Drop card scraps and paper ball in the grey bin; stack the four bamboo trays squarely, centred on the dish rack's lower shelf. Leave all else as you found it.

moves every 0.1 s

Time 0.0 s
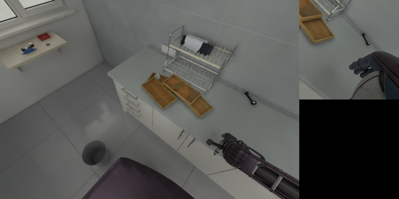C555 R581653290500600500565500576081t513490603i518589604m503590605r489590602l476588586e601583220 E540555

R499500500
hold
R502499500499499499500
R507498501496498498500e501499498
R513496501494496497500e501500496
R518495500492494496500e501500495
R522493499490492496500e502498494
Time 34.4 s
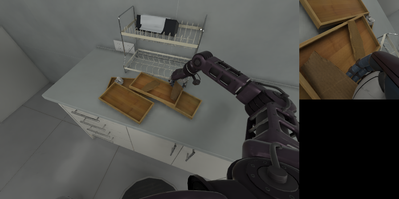C552 R538624368520597513407515534040t513512605i518565605m503565606r489566602l477567592e585578300 E484552

Rt500504500i500495500m500495500r500495500l500495500
Rt500504500i500495500m500494500r500495500l500495500
Rt500505500i500495500m500494500r500495500l500495500
Rt500505500i500495500m500494500r500495500l500495500
Rt500506500i500495500m500494500r500495500l500495500
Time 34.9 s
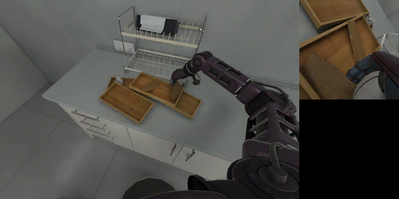C552 R538624368520597513407515534025t513518605i518557605m503555606r489558602l477558592e585578300 E484552

Rt500506500i500495500m500494500r500495500l500495500
Rt500506500i500494500m500494500r500495500l500495500
Rt500506500i500494500m500494500r500495500l500495500
Rt500506500i500494500m500494500r500495500l500495500
Rt500506500i500494500m500494500r500495500l500495500
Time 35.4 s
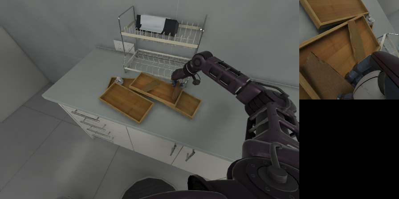C552 R538624368520597513407515534008t513527605i518549606m503546606r489550602l477551592e585578300 E484552

Rt500506500i500494500r500495500l500495500
Rt500506499i500495499m500497499r500495500l500495500
Rt500507499i500496499r500495500
Rt501512496i499493498m500496498r500493500l501494500
Rt502523490i499488495m500493497
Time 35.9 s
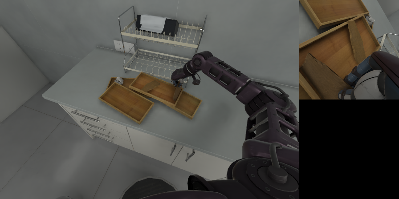C552 R538624368520597513407515534000t513532605i518544606m503543606r489542603l476544592e585578300 E484552

Rt504530483i498482491m501490495
Rr501495498
Rt503529484i497480490m501490494r502494497l500499500
Rm499489494
R499493497r501497498
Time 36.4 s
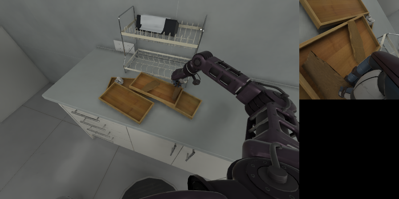C552 R538624368520597513407515534000t514535604i518545606m504541605r490537602l477540592e585578300 E484552

R498480495
R494469491500501501500i498479490m500491495r500499500
R489466486501502502500
R480472479501504505500
R469483470501507509500
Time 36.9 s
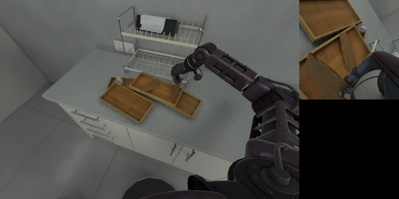C552 R534612363518597514408512537000t514534604i518545606m502540605r490537602l477540592e588574299 E484552

R461493465501510512500
R457498462502511513500
R456500462502511513500
R455500461502511513500
R456501461501510514500t501528484i498478489e496515497
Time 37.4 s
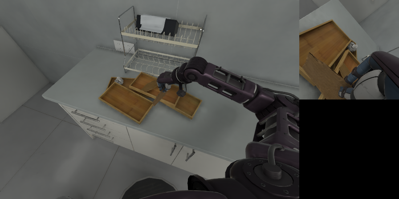C552 R513610346501599516415492553000t514534604i518545606m502540605r490537602l477540592e590578295 E484552

R456501461501510514500
R456501461502510513500
R457500463502510513500
R462500468501509511500
R470501474501508509500
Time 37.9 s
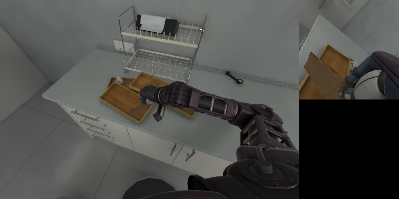C552 R492610329482596520429473565000t513534604i517545606m502540605r490537602l477540592e581591295 E484552

R480500483501505506500
R491500491
R497500497
hold
hold
Rt501528485
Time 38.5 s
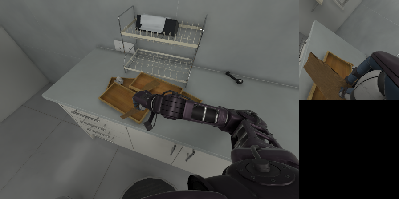C552 R487610324478595522433469568000t513534604i517545606m502540605r490537602l477540592e576597294 E484552

hold
R499500500
hold
hold
R500500500
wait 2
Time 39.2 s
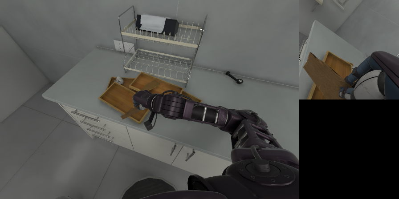C552 R487610325478595522433469568000t513534604i517544606m502540605r490537602l477540592e577597294 E484552

hold
B501502505
Rt500528485i498478489m503491495r500500499 B502505513
B503508523
R497500500 B504511532
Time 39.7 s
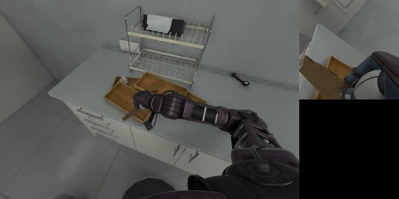C552 R487610325478595522433469568000t513534604i518544606m502540605r490538602l477540592e578597294 E484552

B505515542
Rt499521490i498483492m502492496r500501500 B506519551
Rt498520491 B507521559
B508523565
Rt499521491i499484493 B509526571
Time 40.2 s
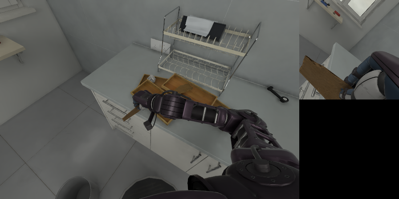C552 R487610325478595522433469568000t511533604i517543606m502541605r489540602l477540592e579597292 E484552

B509528577
B509530582
B509531584
B510531586
B510531588
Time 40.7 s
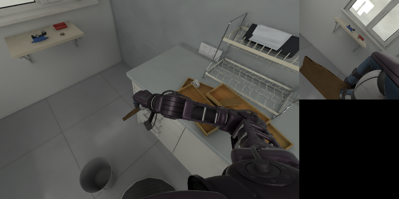C552 R487610325478595522433469568000t511533605i517543606m502541605r489540602l477540592e580597292 E484552

B510531586
Rt501522490 B510531585
B509530583
B509529578
Rr500501500 B508527574
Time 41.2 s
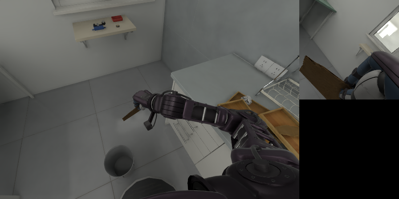C552 R487610325478595522433469568000t511533605i517543606m502541605r489540602l477540592e580597292 E484552

B508525568
Rt500522490r501498499 B507522563
B507519554
B506517546
B505514537
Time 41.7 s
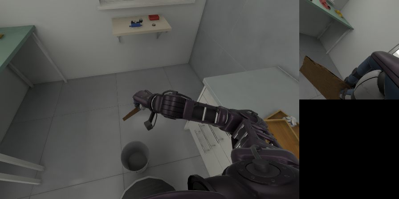C552 R487610325478595522433469568000t511533605i517543606m502540605r490540602l477540592e579597293 E484552

B504510527
B502506518
B501503508
hold
hold
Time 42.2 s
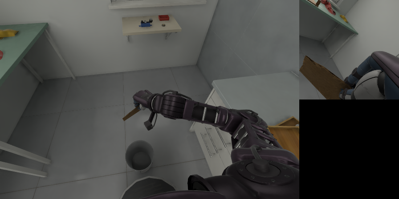C552 R487610325478595522433469568000t511533605i517543606m502540605r490540602l477540592e577597295 E484552

hold
hold
R498514499499500498500t501522490m503492495r500499500
R497529500497500497500
R496546500495500495500m501493496
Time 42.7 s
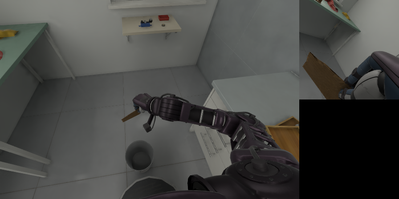C552 R487617325481596519433473569000t513532605i517542606m506541605r490540602l477540592e576599293 E484552

R496553500495500495500t501523490m498498499
R496559499494499494500t501524489m498497499r500498499
R495561499494499494500t502527487i499483492m500493496
R495561500495500494500t502529485i499481491m500491495r500497498
R495561500495500494500t503530484i499480490m501490494
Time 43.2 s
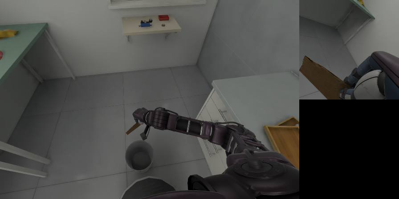C552 R485646325490599510430486570000t512533605i517543606m502541605r489539602l477540592e572607287 E484552

R495560500494500493500m502490494e484513496
R496560500494500493500m503489493r501498500
R495561501494500494500
R496561500494500494500m501491495
R495561500494499494500
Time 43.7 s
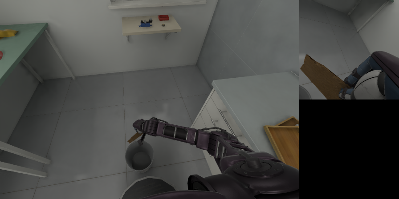C552 R484676325501600499429501570000t513533605i517543606m505541605r490539602l477540592e562614285 E484552

R496559500495499494500m500493496r500497498
R495560500495500494500m498495498
R496560500495500493500
R495559500494500494500m500492495r501498499
R496555500495500494500
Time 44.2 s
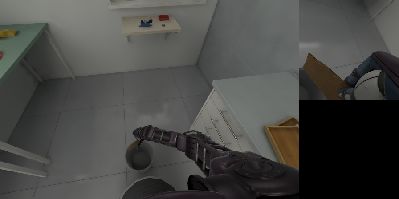C552 R482705325510599489429515569000t513533605i517543606m503541605r489538602l477540592e543619285 E484552

R497546500496500495500
R499534499497500496500m502490494
R500518501
R501507502
Rm500493496
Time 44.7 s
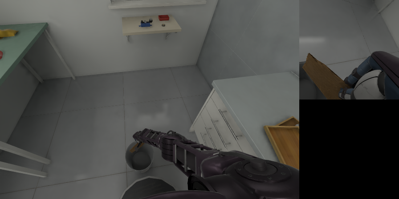C552 R481717325514598485430521568000t513533605i517543606m505541605r490538602l477540592e521618285 E484552

Rm499494497
R500500500500500499500
Rm500492496
hold
Rm502491495
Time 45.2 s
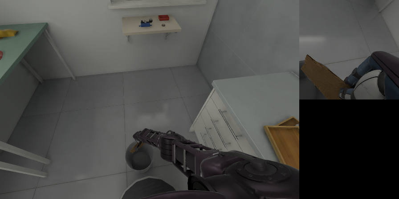C552 R481717325515598485430521568000t512533605i517543606m502540605r490538602l477540592e520618285 E484552

Rm503490494
Rt502524489i499484493m503492495
Rt500510497i500494498m501497499r500499500
R499499500t500499500i500501500m500501500r500501500l500501500
R499498500t500497500i500504501m500504500r500504500l500503500
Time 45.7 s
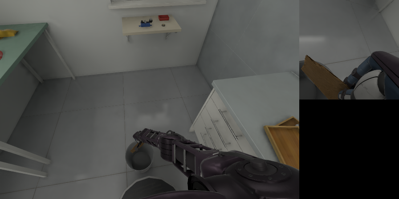C552 R481717325515598485430521568000t512531605i517543606m502541606r490539602l477540592e520618285 E484552

Rt500496499i500507501m499505499r499506500l500505500
R500498499t500487499i500516500m499516500r499520502l498520501
R500498499t500475499i499526499m499524501r499528501l499524501
R500489499t500476500i500524499m500524501r499528500l499526500
R500478499t500485500i500518499m502515500r501518499l501519498e539499510
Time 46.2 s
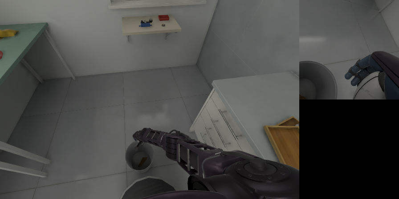C552 R481714325515598485430521568049t513507605i517569606m501567606r488569603l475569593e525618286 E484552

R500466500m502511499r501509499l502509499e547496513
R500460499m502506499l502504499
R499462499l501502499
R499470499
R499482500
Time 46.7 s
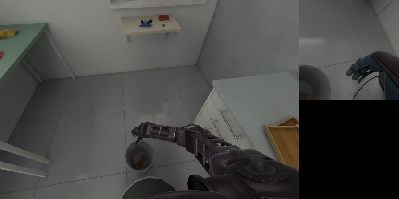C552 R481698325515598486430521568058t512504605i517574606m503575605r489575602l478574592e543616290 E484552

hold
Rl499503499
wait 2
R501500500
R505498504500502500500
R514494511499504500500
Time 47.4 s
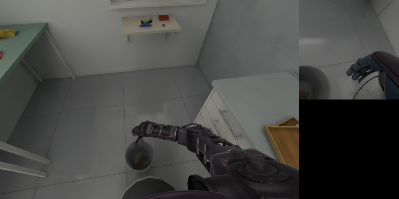C552 R482697325515598485430521568058t512504605i517574606m503575605r489575602l477574592e544615291 E484552

R526488521497507500500e518496502
R540481531496509500500e526494500
R551473538496511501500e533492499
R561463544497511502500e539487500
R569453547498510504500e543484499
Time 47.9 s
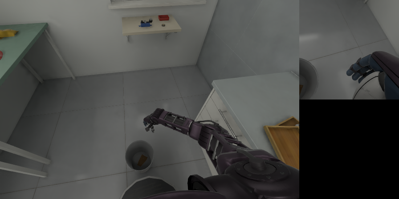C552 R502686340511597478441524577058t512504605i517574606m503575605r489575602l477574592e557612291 E484552

R575441548500509505500e546480498
R578431546503506506500e547476496
R576422541506503507500e545473495
R572416534509500507500e542471493
R566414526511498506500e538471492
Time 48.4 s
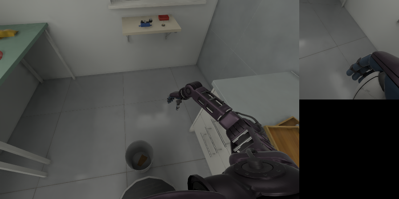C552 R538653361498599484446513583058t512504605i517574606m503575605r489575602l477574592e579600289 E484552

R556419518512496504500e532473492
R545428511512495503500e526476493
R533442506510495502500e520481494
R522459503507496501500e513487496
R510478501
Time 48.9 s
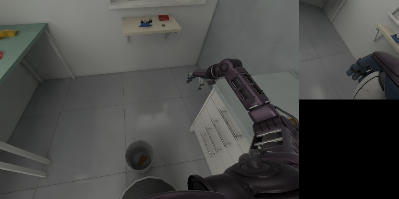C552 R559621367494600501440495580058t512504605i517574606m503575605r489575602l477574592e591589286 E484552

R503491500
R499499499500500500500
R499500499
hold
hold
B500499496
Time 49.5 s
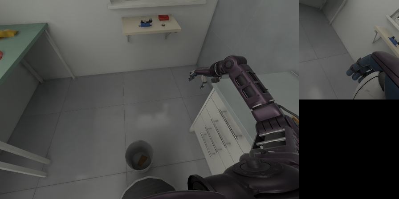C552 R560619367494600502439495579058t512504605i517574606m503575605r489575602l477574592e592588285 E484552

B501498487
B501497475
B502495464
B502493454
B503491445
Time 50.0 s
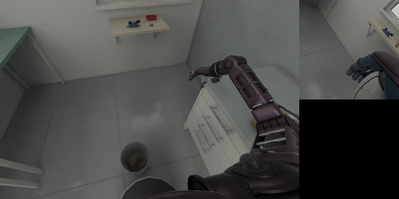C552 R560619367494600502439495579058t512504605i517574606m503575605r489575602l477574592e592588285 E484552

B503491437
B503490429
B503489424
B504488419
B504487416
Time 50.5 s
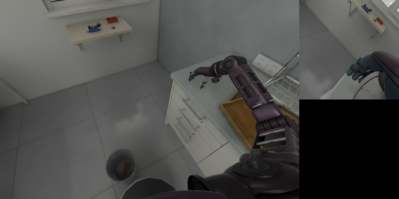C552 R560619367494600502439495579058t512504605i517574606m503575605r489575602l477574592e592588285 E484552

B504487416
B503487415
B503488417
B503488419
B504489424
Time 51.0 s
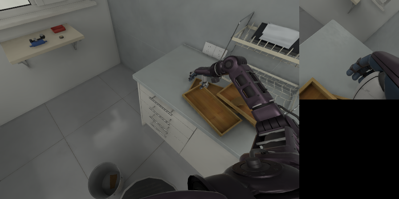C552 R560619367494600502439495579058t512504605i517574606m503575605r489575602l477574592e591588285 E484552

B503489430
B503490437
B502492446
B502494454
B502495464
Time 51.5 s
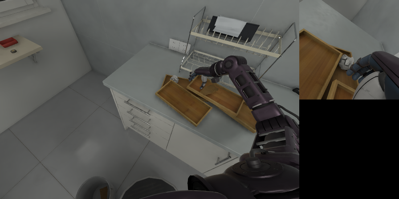C552 R560619367494600502439495579058t512504605i517574606m503575605r489575602l477574592e591588285 E484552

B502496476
B501498487
hold
hold
hold
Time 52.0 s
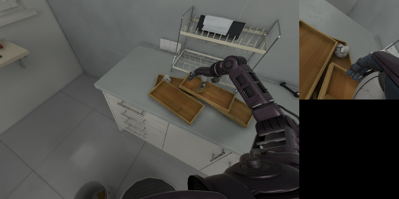C552 R560619367494600502439495579058t512504605i517574606m503575605r489575602l477574592e591588285 E484552

hold
hold
R507510499500502500500
R514520499500504500500
R515525498500504500500
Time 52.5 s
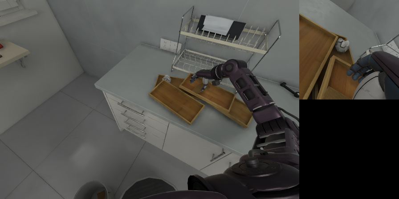C552 R564624367494600502442495581058t512504605i517574606m503575605r489575602l477574592e592589284 E484552

R511522499500503500500
R505519499
R501516499
R499509499
hold
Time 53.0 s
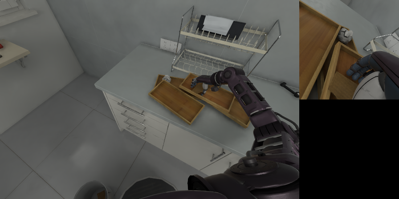C552 R566631367494600502443495582058t512504605i517574606m503575605r489575602l477574592e591592282 E484552

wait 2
Rt500505500i501497500m500495500r500495500l500497500
Rl500497500
Rm500495500r500495500l499498500
Rt500504500i500497500m500495500r500495500l499501499
Rt500504500i500496500m500495500r500495500l499502498
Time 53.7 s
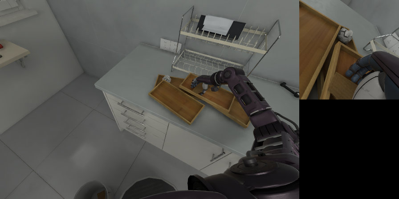C552 R566631367494600502443495582049t513509605i518571606m503569605r489569602l478568593e591592282 E484552

Rt500504500m500495500r500495500l499503498
Rt500504500i500496500m500495500r500495500l500506498
Rt500504500i500495500m500495500r500495500l500506499
Rt500499500i500494500m500501500r500495500
Ri500494500m500501500r500495500
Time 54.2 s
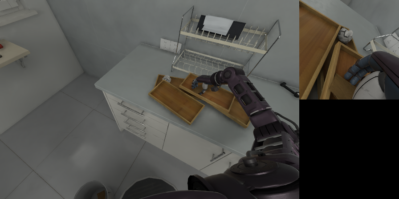C552 R566631367494600502443495582039t513512605i518564606m503564605r489562602l477575591e591592282 E484552

Ri500494500r501500500
Ri500493500r500502500
Ri500493500
Ri500493500
Ri500493500
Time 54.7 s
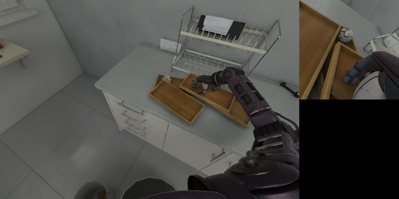C552 R566631367494600502443495582036t513511605i518554606m503565605r489562602l477575591e591592282 E484552

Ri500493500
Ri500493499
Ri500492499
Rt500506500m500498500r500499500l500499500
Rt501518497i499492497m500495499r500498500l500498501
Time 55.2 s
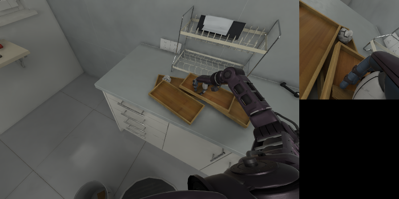C552 R566631367494600502443495582030t513512605i518544605m503565605r489562602l477575591e591592282 E484552

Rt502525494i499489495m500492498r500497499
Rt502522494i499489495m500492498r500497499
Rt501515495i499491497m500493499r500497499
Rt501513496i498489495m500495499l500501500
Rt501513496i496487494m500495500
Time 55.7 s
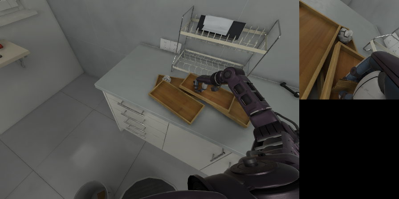C552 R566631367494600502443495582003t513530602i519538604m503554603r489558601l477574592e591592282 E484552

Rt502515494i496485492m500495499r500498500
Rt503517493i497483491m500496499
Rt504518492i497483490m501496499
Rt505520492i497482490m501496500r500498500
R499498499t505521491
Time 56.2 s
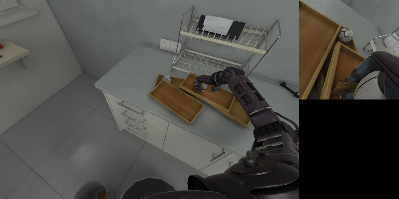C552 R566631367494600502443495582000t512531602i518538604m504548603r489556601l477574592e591592282 E484552

R498488497m500496499
R497477495t505522490i497482489r500498500
R495468490
R492467484501501500500
R488472472504504502500
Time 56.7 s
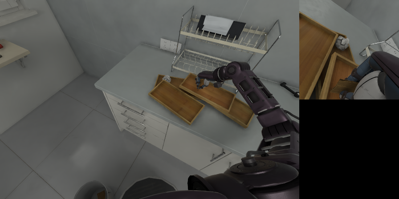C552 R564621363494600503444494582000t512532602i518538604m504547603r489554601l477574592e595588280 E484552

R484479461508507503500e524492460
R481484452510508504500t506522490i497480489m500496499r500498500e520501450
R479487450510508505500e509515449
R479489450510508505500e499525448
R481490452509508504500e491530450
